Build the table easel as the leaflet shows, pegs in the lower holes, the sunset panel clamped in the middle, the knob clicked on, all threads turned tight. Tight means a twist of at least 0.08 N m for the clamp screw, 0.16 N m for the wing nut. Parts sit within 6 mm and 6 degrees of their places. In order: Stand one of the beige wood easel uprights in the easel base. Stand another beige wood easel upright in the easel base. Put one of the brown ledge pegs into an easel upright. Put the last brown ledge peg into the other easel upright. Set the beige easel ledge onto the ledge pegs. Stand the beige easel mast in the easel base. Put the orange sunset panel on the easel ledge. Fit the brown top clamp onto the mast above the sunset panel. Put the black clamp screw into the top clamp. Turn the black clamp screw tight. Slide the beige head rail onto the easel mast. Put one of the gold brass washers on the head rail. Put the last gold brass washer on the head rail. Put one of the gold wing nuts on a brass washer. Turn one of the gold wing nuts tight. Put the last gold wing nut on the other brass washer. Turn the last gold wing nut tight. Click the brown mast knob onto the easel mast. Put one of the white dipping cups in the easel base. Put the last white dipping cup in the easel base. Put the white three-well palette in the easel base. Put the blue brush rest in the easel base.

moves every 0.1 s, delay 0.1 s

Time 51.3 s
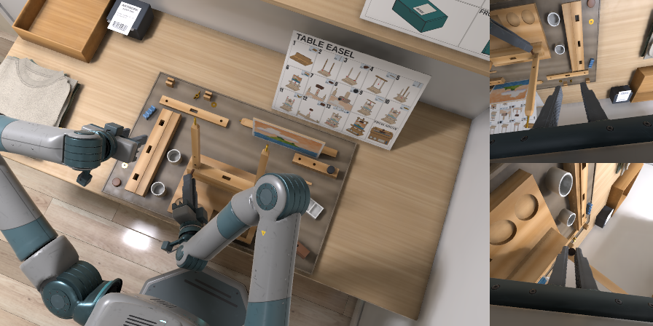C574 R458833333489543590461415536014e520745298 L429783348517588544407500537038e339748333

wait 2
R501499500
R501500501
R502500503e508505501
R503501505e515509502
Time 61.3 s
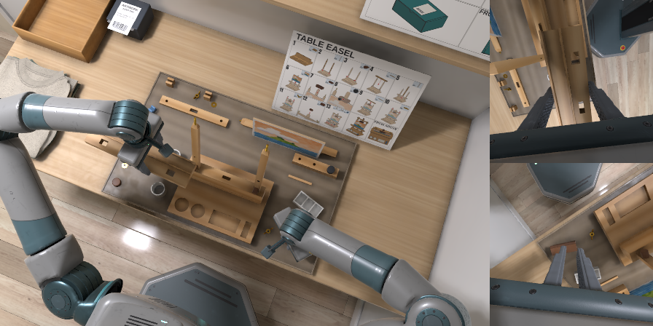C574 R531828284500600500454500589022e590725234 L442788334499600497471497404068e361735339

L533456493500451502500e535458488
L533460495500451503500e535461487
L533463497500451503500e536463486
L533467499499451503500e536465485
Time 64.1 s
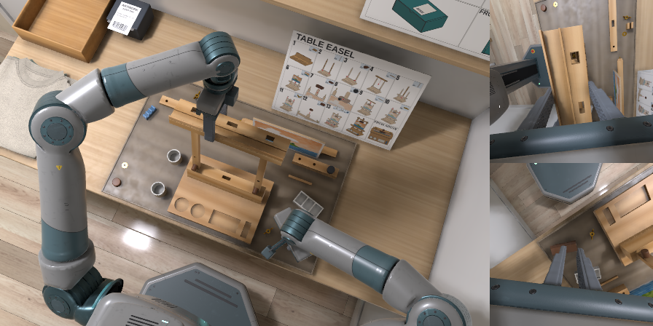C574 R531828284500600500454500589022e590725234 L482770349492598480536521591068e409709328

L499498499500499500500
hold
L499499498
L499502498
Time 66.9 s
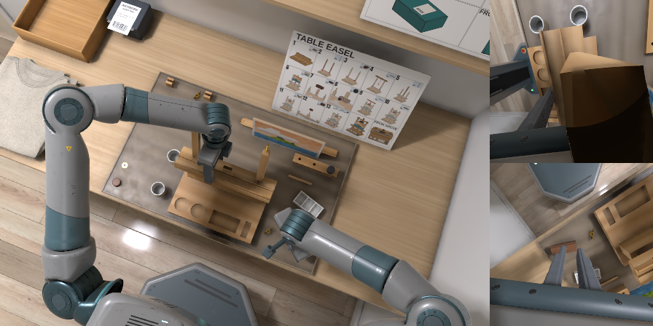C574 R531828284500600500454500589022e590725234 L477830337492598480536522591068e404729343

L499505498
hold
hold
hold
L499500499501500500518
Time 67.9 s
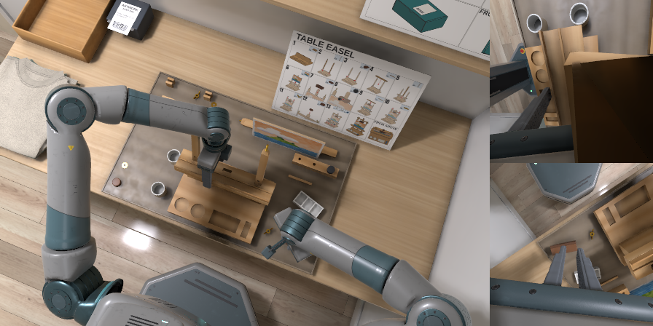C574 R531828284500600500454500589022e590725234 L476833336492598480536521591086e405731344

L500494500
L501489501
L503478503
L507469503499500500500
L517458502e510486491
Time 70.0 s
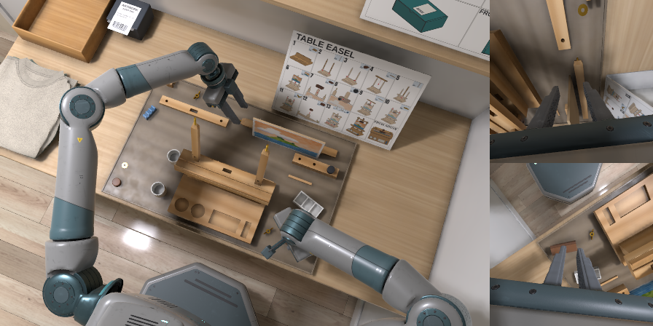C574 R531828284500600500454500589022e590725234 L497839386541589477538506592050e401758355

L505538507501497486500
L503521503501498491500
hold
hold
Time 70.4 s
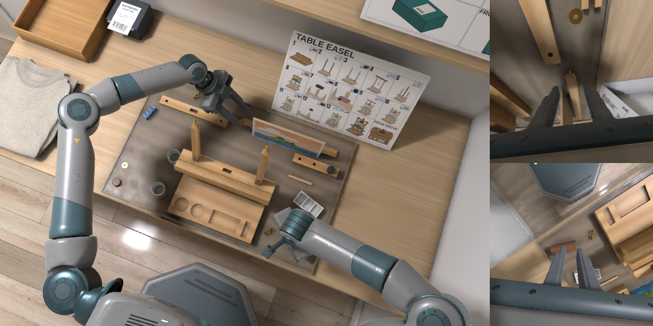C574 R531828284500600500454500589022e590725234 L498851389554582479535501593050e393773357

L500500499
hold
hold
L502502498
L505506497
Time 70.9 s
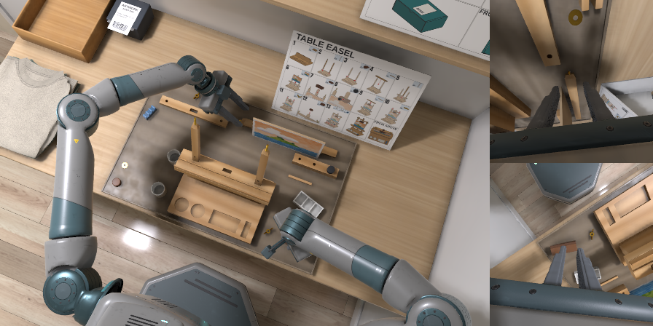C574 R531828284500600500454500589022e590725234 L498851389555581479535500594050e392774357

L509512495
L511516495
L512518494e516510501
L511516495
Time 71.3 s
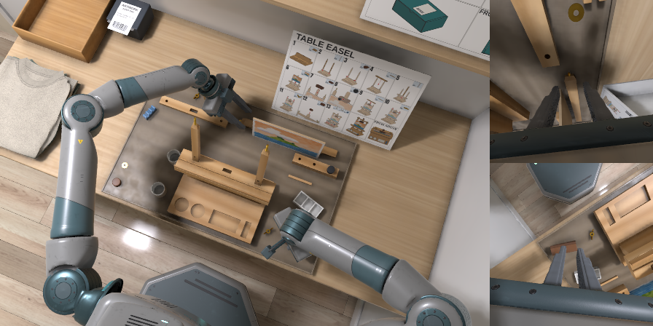C574 R531828284500600500454500589022e590725234 L501855388555581479535500594050e395776357

L509512495
L506508497
hold
hold
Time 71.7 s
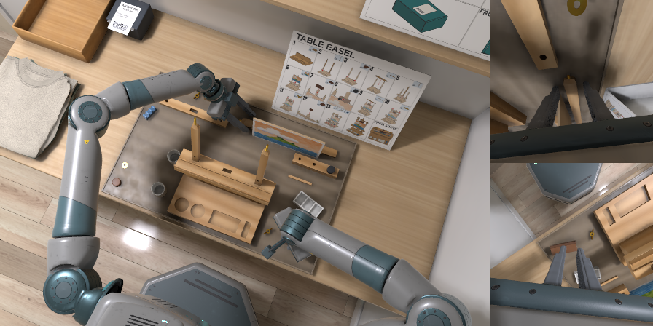C574 R531828284500600500454500589022e590725234 L504860387555581479535500594050e398778357

hold
L500499498500500500460
L500499498500500500460
L499499499500500500462
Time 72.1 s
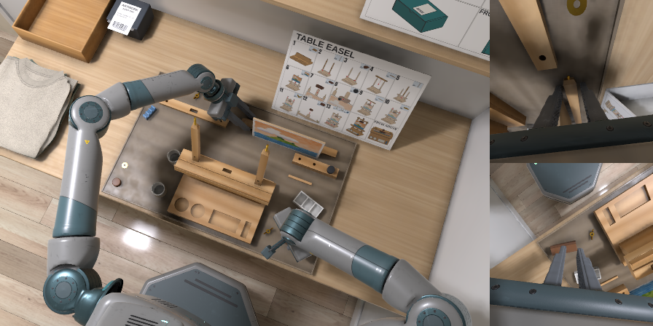C574 R531828284500600500454500589022e590725234 L504860386555581479535500594025e398779357

L499499499
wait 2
L499494499
L500489499
L500478499
L500469500
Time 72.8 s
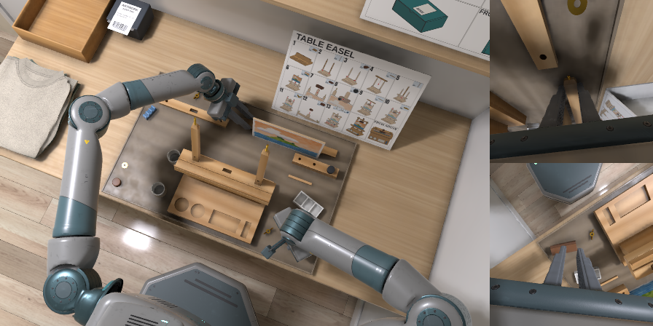C574 R531828284500600500454500589022e590725234 L504859386555581479535500594025e398778357

L501459505501501499500
L504453512502502499500e509479498
L507449523505503499500
L510444532509504500500
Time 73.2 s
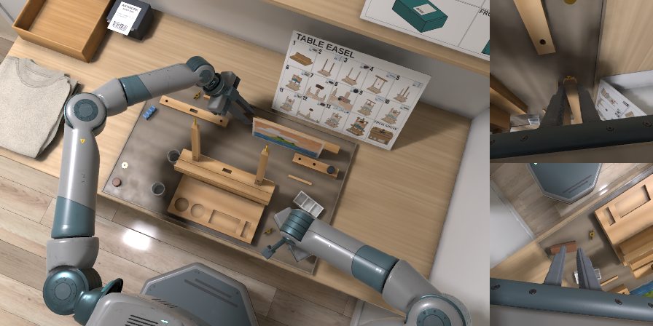C574 R531828284500600500454500589022e590725234 L505848388555581480536499593025e398772357

L510438537514505500500
L507432537518506501500
L502425529522508501500e512458491
L496421519524509502500e502449488
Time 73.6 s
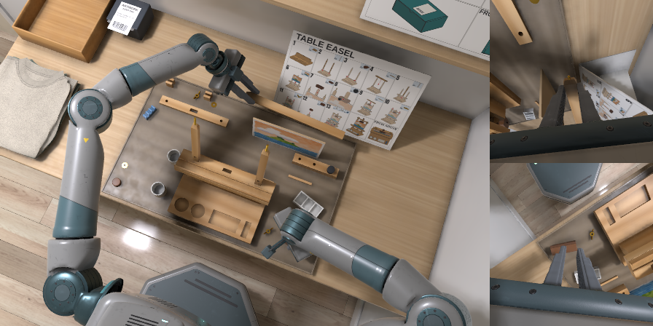C574 R531828284500600500454500589022e590725234 L508830399553583487541488590025e404764356

L491419507526510503500
L487418497527511504500
L483420487528512505500e476442478
L480422480529513507500e474442474
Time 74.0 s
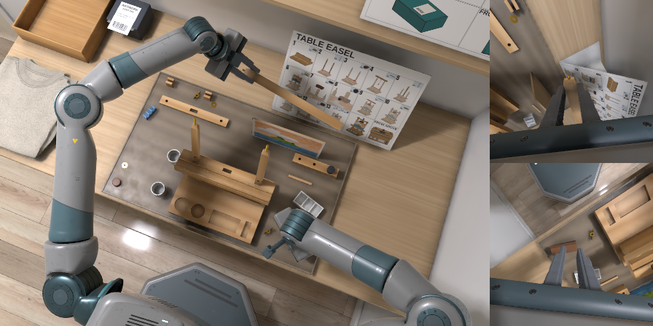C574 R531828284500600500454500589022e590725234 L506805404550586505551466579025e402746351

L479424472529515508500e474442470
L478427466529516510500
L478430460529517513500
L478434455529518515500
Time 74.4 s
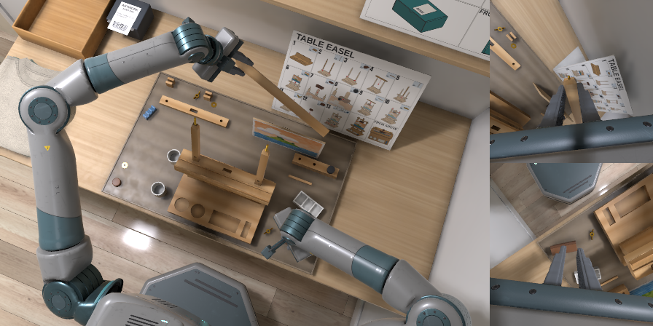C574 R531828284500600500454500589022e590725234 L500780396545585526565448555025e392727342

L480439450530520518500e486451460
L482445445529522521500e490453459
L485454441528524524500e496456459
L489463439527526526500e501462461
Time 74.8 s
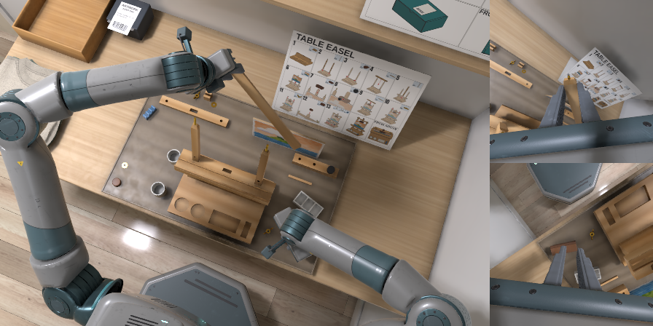C574 R531828284500600500454500589022e590725234 L493760381537581545584450521025e386710329

L494475442524526527500e507468465
L498485445521525527500
L502495454516522524500
L504501462512519521500
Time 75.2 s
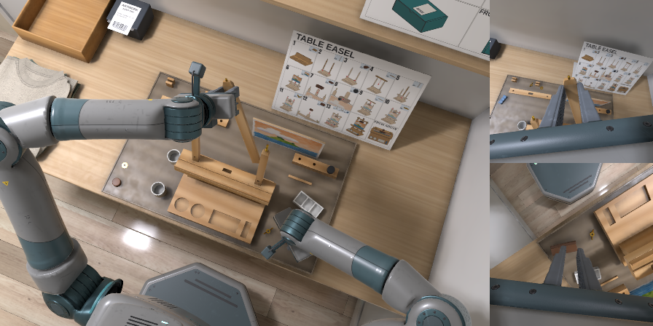C574 R531828284500600500454500589022e590725234 L491751363529576558596476484025e387699316

L504504473508514515500
L503504482505510510500
L501502490
hold
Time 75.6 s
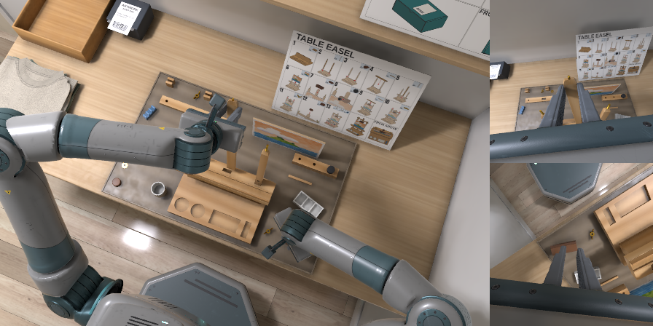C574 R531828284500600500454500589022e590725234 L493751353525574562594498466025e391695312

L499500497500501501500
hold
hold
hold
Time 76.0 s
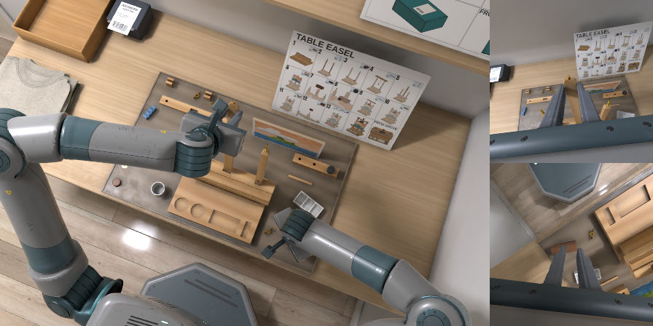C574 R531828284500600500454500589022e590725234 L493752352525574562593500463025e392695312

L499500499
L499501499
L498504498
L498506498
L497507497
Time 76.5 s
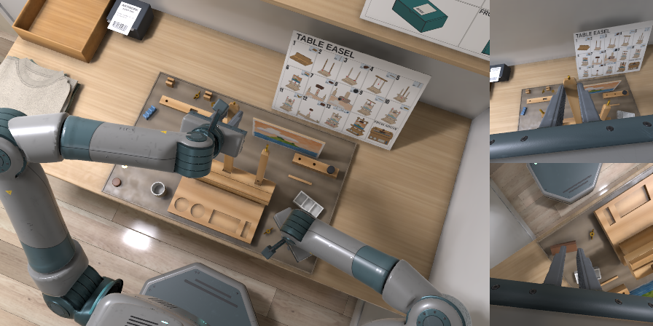C574 R531828284500600500454500589022e590725234 L493752352525574562593500463025e392695312

L497507497
L498507497
L498506498
L498505498
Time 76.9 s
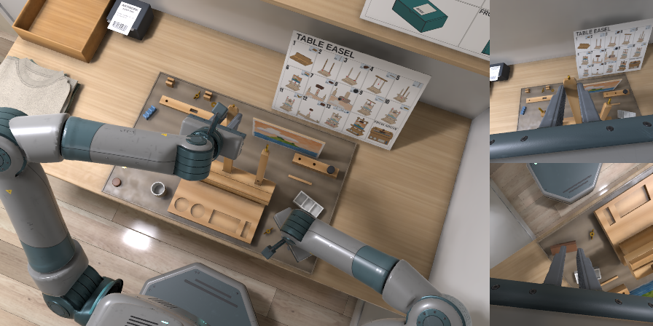C574 R531828284500600500454500589022e590725234 L493755351525574562593500463025e391695313

hold
L499501499
L499500499
hold
